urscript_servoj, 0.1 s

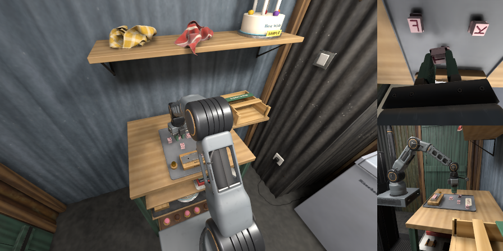R joints 0 34 93 0 53 -13, 558 -2 935, 1 0 -100, 22 -98 0, 23. Torso joints 489. Base. Camera 18 138 1523, 69 -25 -67, -34 -94 0
servoj([0.0042, 0.5894, 1.6154, 0.0014, 0.9281, -0.2237])
rq_move(193)
set_torso([0.489])
set_base([0.000, 0.000, 0.0000])

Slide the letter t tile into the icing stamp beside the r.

servoj([-0.0025, 0.5423, 1.6916, -0.0005, 0.9021, 0.2174])
rq_move(226)
set_base([0.000, 0.000, -0.0003])
